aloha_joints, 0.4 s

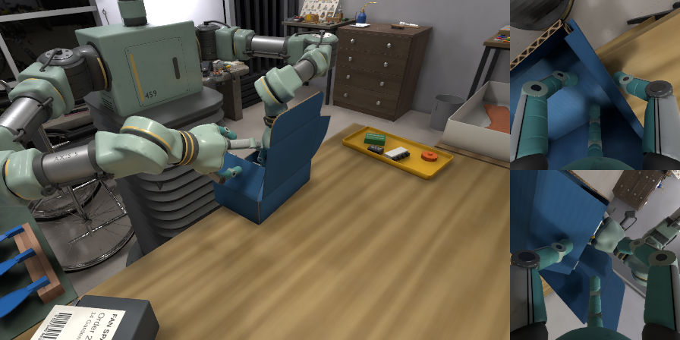R joints 76 46 -74 104 -69 60 112, 469 -35 157, -8 88 -46, -4 46 89, 69, tips 0 -43 147, 37 22 146, -37 21 146. L joints 88 28 -94 109 -132 113 137, 454 121 20, 2 12 -99, -5 99 12, 54, tips 0 36 147, 29 -17 146, -31 -18 147. Torso joints 265. Base. Camera 907 -396 485, -62 56 -56, 69 72 -5
[1.538, 0.495, -1.641, 1.909, -2.309, 1.972, 2.390, 0.38, 0.000, 0.036, 0.147, 0.029, -0.017, 0.146, -0.031, -0.018, 0.147, 1.333, 0.795, -1.299, 1.823, -1.203, 1.044, 1.956, 0.49, 0.000, -0.043, 0.147, 0.037, 0.022, 0.146, -0.037, 0.021, 0.146, 0.265, 0.000, 0.000, 0.000]

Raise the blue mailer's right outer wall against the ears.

[1.524, 0.482, -1.664, 1.901, -2.317, 1.972, 2.390, 0.48, 0.000, 0.034, 0.146, 0.049, -0.027, 0.150, -0.029, -0.022, 0.147, 1.357, 0.821, -1.321, 1.812, -1.219, 1.091, 1.931, 0.48, 0.000, -0.041, 0.147, 0.037, 0.021, 0.146, -0.038, 0.022, 0.147, 0.265, 0.000, 0.000, 0.001]
